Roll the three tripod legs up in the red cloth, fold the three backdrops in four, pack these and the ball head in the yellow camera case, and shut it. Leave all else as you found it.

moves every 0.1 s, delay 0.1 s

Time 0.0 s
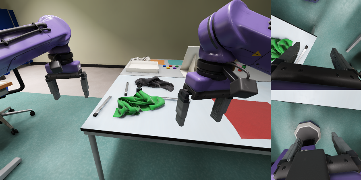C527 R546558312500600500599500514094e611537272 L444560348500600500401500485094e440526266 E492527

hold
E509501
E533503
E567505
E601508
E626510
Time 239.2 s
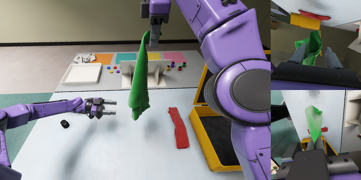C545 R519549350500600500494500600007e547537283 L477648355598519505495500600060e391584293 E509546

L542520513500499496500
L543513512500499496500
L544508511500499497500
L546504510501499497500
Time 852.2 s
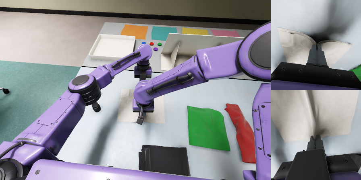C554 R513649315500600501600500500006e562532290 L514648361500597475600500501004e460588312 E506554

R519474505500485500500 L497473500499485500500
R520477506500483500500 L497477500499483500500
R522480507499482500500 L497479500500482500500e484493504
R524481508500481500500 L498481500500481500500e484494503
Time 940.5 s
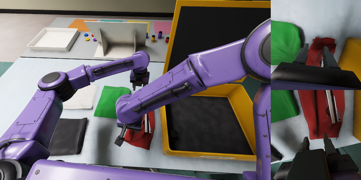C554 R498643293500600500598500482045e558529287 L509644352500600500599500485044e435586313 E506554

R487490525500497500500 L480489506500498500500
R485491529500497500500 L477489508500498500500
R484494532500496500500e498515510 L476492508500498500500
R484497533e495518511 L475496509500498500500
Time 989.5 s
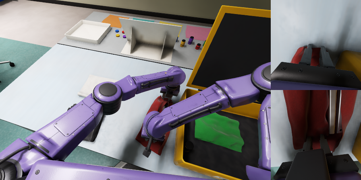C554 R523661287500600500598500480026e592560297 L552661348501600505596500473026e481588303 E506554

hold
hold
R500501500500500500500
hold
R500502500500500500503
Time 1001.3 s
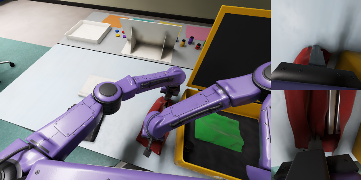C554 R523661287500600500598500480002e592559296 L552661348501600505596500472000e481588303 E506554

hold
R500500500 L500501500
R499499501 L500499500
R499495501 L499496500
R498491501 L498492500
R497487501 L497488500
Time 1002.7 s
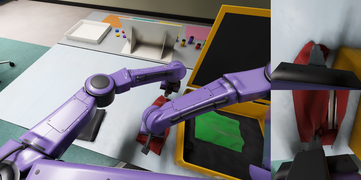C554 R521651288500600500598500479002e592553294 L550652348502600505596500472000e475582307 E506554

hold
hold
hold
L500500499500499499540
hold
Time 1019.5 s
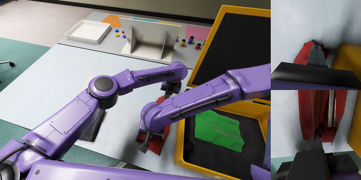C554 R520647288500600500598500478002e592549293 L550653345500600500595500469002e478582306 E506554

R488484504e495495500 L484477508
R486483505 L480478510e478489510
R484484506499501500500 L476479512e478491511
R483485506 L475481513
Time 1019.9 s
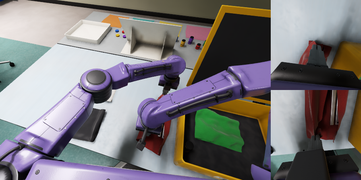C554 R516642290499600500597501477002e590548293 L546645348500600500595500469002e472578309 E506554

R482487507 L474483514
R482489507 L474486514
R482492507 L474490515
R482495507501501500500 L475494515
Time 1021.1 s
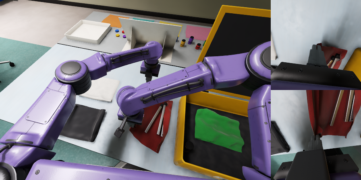C554 R500637298500600500597500475002e575547297 L523639362500600499595500470002e454575314 E506554

R482511513 L479510519e493510500
R483511512500501500500 L481510518500498500500e496509500
R487509509 L486508513500499500500e498507500
R491506506 L490506510
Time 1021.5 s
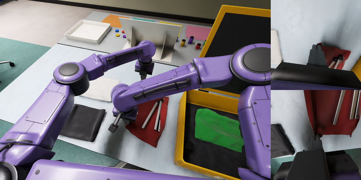C554 R493641303500600500596500473002e569550299 L515642368500600500596500471002e452577314 E506554

L495503506
R498502500
hold
hold
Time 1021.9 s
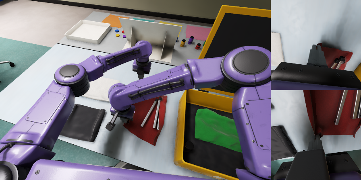C554 R491643305500600500596500473002e567552299 L513644371500600499596500472002e452578314 E506554

hold
R500500498
R500501499 L500500501
R499502500 L499501501
R496504502500501500500 L496504503
R494507504e494510503 L494507505
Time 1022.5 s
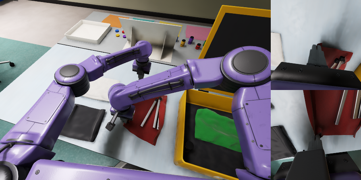C554 R491643305500600500596500473002e567552299 L513644371499600499596500472002e452578314 E506554

R491511506500502500500e491511503 L491510507501501500500
R489514509e489515504 L489513508
R488516510500502500500 L488514509501502499500
R487516511500502501500 L487515510
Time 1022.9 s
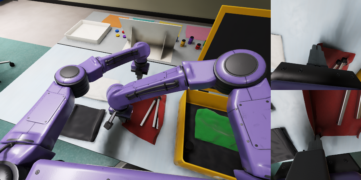C554 R488646307500600500596500471002e564555300 L510647373499600500596500471002e451580314 E506554

R487515511500503501500 L488514509500502500500
R488514510 L489513508500502500500
R490512508500502500500 L491510506
R493509506 L493508505
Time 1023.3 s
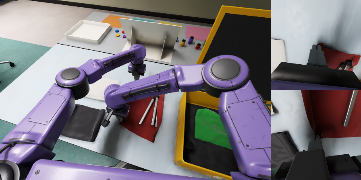C554 R484651310500600500595500469002e560560301 L506652376500600500595500469002e451582314 E506554

R496505504
R498502502
hold
L500500500
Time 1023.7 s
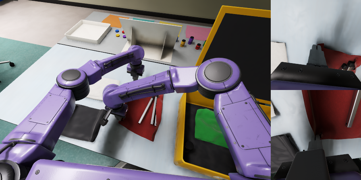C554 R483654312500600500595500468002e557562301 L504654377500600500595500468002e451583314 E506554

hold
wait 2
R497500501 L497500501
R494500502 L494500502
R488500503 L487500504
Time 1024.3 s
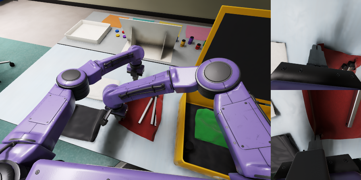C554 R482654312500600500595500468002e557562301 L504654377500600500595500468002e451583314 E506554

R482500505e485508499 L482500505
R478500506e482509498 L478500506
R477500506501501500500e481508497 L478500506500501500500
R480500505e483507497 L480500505
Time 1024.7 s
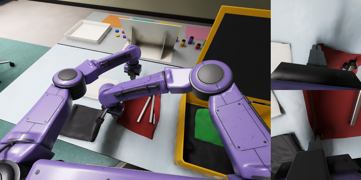C554 R477654314500600500595500468002e552564301 L499654378500600500595500468002e447583314 E506554

R484499504 L485499504
L490499502
R496498501 L496497501
R502495500 L502492499
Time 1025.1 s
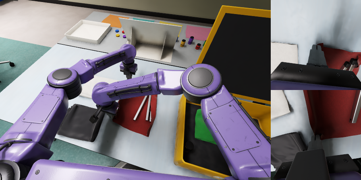C554 R472654315500600500594500467002e548566300 L494654380500600500595500468002e444583314 E506554

R506491498500499500500 L508485498
R510486497 L513479496500499500500
R513483496 L517475495e505491500
R516481496500499500500 L518474494
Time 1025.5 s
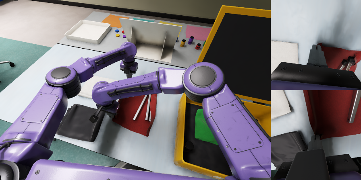C554 R473651315500600501595500468002e549564300 L495650379500600500595500468002e444581315 E506554

R517481495 L519474494500499500500
R518481495e520486500 L518477495
R517481495e520488500 L518481495
R518481494499499500500 L518485495500499500500
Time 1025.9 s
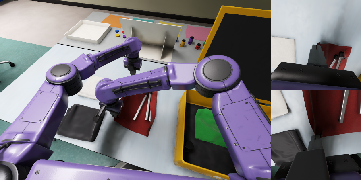C554 R478645314500600501595500469002e555558300 L501642378500600500595500469002e446578315 E506554

R519481495 L519486495
R520482494 L519488494
R520482494500499500500 L519489494500499500500
R520483493 L517491494
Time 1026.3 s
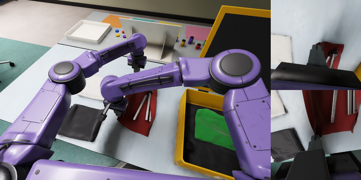C554 R484639312500600500595501470002e562554300 L507637376500600500595500470002e450575315 E506554

R519485494 L515493495
R518488494e518491496 L513496496
R516491495e517495497 L512498496
R515492495500499499500 L511499497500499500500
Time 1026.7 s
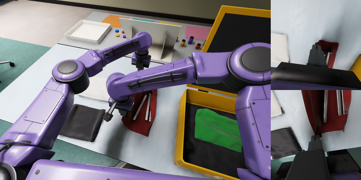C554 R491634310499600501596501470002e568549298 L512635374500600500596500471002e454574314 E506554

R515493496 L510499497
R515493496 L510498497
R515493496 L510498497
R514494496 L509499497
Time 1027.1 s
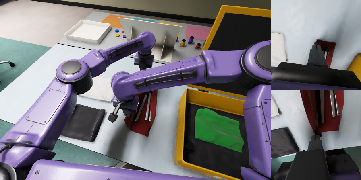C554 R495631308500600501596500471002e573547297 L516634373500600500596500471002e457574314 E506554

R513495496499499500500 L508499497
R513496496 L507500498500499500500
R512496496e514499497 L506499498
R511497497e512500498 L505500499
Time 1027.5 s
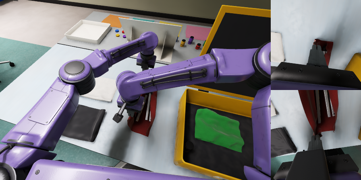C554 R500629307500600500596500472002e578545296 L519634372500600500596500472002e459573313 E506554

R509498497e509500498 L504500498
R506499498e506500499
R504500499 L501500499
hold
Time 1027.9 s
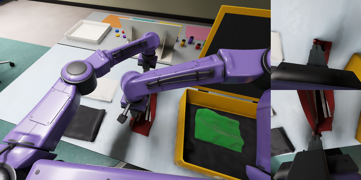C554 R503629306500600500596500472002e581545295 L520634372500600500596500472002e460574313 E506554

hold
hold
hold
R501499499 L501499500
R503497499500499500500
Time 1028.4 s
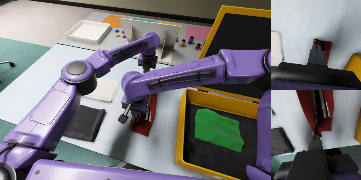C554 R504629306500600500596500472002e582546295 L520634372500600500596500472002e460574313 E506554

R506495498 L503498499500499500500
R510494498 L504497499
R513493497500499500500 L506496498500498500500
R515492496500498500500 L507496498500498500500
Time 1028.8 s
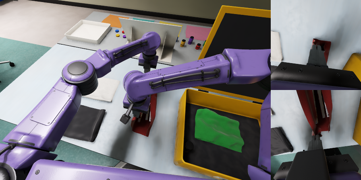C554 R506628306500600500596500473002e584545294 L521633372500600500596500473002e461573313 E506554

R516492496 L508496498500498500500
R516493496500497500500e517499493 L509497498500498500500
R517495496e517501493 L509497498500498500500
R517496497500498499500e516502494 L509498498500498500500
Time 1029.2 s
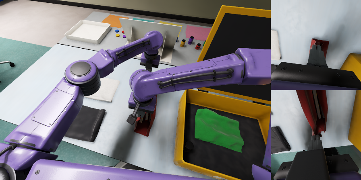C554 R511625304500600500597500476002e589543292 L524632371500600500597500475002e464573312 E506554

R517497497500498499500 L510499498500498500500
R517498497500498500500 L510499498500497500500
R517500496500498500500 L510500497
R517501496500498500500 L511501497500498500500
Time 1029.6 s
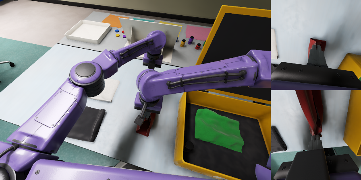C554 R516624303500600500598500478002e594544289 L527632370500600500598500478002e468573311 E506554

R517501497500498500500 L511502498500498500500
R517502497500498500500 L512503498500498500500
R517503497500498500500 L512503498501498500500
R517504497500498499500e517506493 L512504498501498500500
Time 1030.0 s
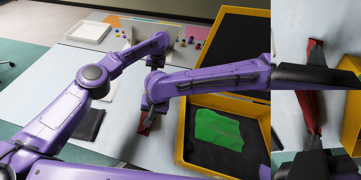C554 R522625302500600500598500480002e600544287 L530632370500600500598500480002e472574309 E506554

R516505497500498499500 L512504498501498500500
R515505498500498499500 L511504498500498500500
R511504499 L508503498
R508503499500499500500 L506502498500499500500
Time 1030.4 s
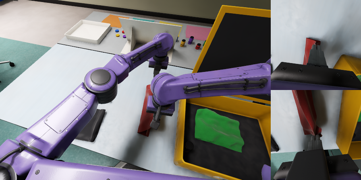C554 R527626301500600500598500482002e605546284 L534634369500600500598500482002e478575306 E506554

hold
hold
hold
R500500500
L500500500
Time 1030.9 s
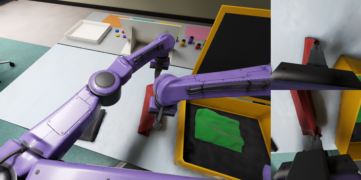C554 R529627301500600500599500483002e606546283 L535634369500600500599500483002e481575304 E506554

hold
R501501500 L501501500
R502503499500500499500 L502502500501500499500
R506506499499500498500 L505505499502500498500
R511510498499499495500 L508508499504500496500
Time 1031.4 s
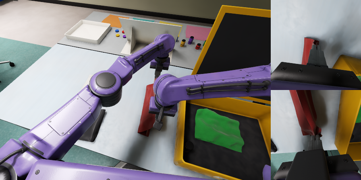C554 R529627301501600500599499483002e607547283 L536634369500600501599500483002e482576304 E506554

R515515498498499493500 L512511498506500495500
R518518497498500492500 L514514497507500494500e475504511
R519520497498500491500 L516515496508500493500
R519521497499500491500e495506506 L515516496508500492500
